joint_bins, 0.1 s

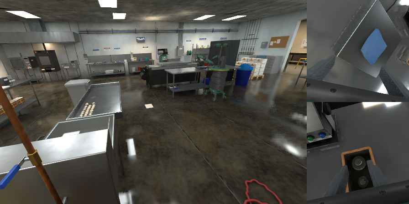R joints -2 47 -5 66 8 34 -6, 759 -195 106, 56 2 -83, 2 -100 0, 45. L joints 83 57 91 77 -31 85 -156, 490 385 225, 22 -45 -87, 39 -77 50, 106. Torso joints 615. Base. Camera -3457 2854 759, 90 -20 -39, -23 -97 -4

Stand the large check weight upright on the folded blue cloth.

128 135 128 120 128 129 128 105 128 128 128 128 128 128 128 246 128 128 128 128
